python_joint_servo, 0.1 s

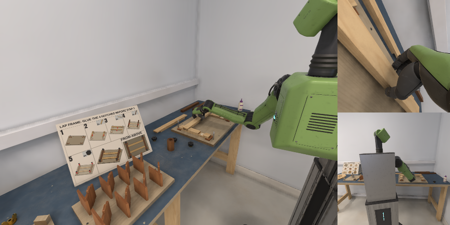R joints 16 38 89 -67 7, 548 -515 52, -3 -54 -84, 97 -24 11, 34, tips 15 22 124, 23 71 126, 6 71 125, -10 43 55. Torso joints 689. Base. Camera 241 600 567, 43 -82 -37, -89 -45 -3
arm.servo_j([0.272, 0.661, 1.558, -1.178, 0.116])
arm.gripper.move(0.034)
arm.move_thumb(0.015, 0.022, 0.124)
arm.move_index(0.023, 0.071, 0.126)
arm.move_middle(0.006, 0.071, 0.125)
arm.move_ring(-0.010, 0.043, 0.055)
torso.move(0.689)
base.move(0.000, 0.000, 0.000)

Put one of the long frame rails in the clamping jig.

arm.servo_j([0.265, 0.657, 1.559, -1.182, 0.113])
arm.gripper.move(0.019)
arm.move_thumb(0.017, 0.048, 0.116)
arm.move_index(0.022, 0.057, 0.122)
arm.move_middle(0.006, 0.060, 0.121)
arm.move_ring(-0.010, 0.043, 0.056)
